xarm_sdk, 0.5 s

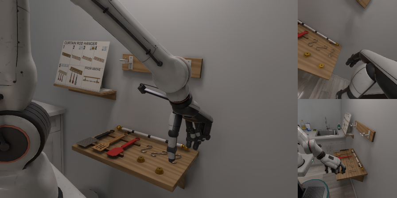R 496 -146 159, 0 -2 -100, 100 3 0, 109, tips 22 1 177, 34 130 178, 8 133 178, -14 57 94, -30 55 85. Base. Camera -42 -453 448, 73 65 -20, 67 -74 7
arm.set_servo_cartesian([496.2, -146.1, 158.5, -179.7, 1.4, 91.9])
arm.set_gripper_position(681)
arm.move_thumb(21.6, 0.9, 176.6)
arm.move_index(33.6, 129.7, 178.1)
arm.move_middle(8.4, 133.2, 177.9)
arm.move_ring(-14.0, 56.8, 93.9)
arm.move_little(-30.2, 55.3, 84.9)
base.move(0.0, 0.0, 0.0)

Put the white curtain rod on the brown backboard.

arm.set_servo_cartesian([526.7, -78.2, 151.0, -182.4, 6.3, 95.1])
arm.set_gripper_position(405)
arm.move_thumb(21.5, 23.2, 176.6)
arm.move_index(33.6, 105.2, 178.1)
arm.move_middle(9.0, 109.0, 177.9)
arm.move_ring(-14.3, 57.2, 94.4)
arm.move_little(-29.5, 55.3, 84.7)
base.move(-0.1, 0.0, 0.0)
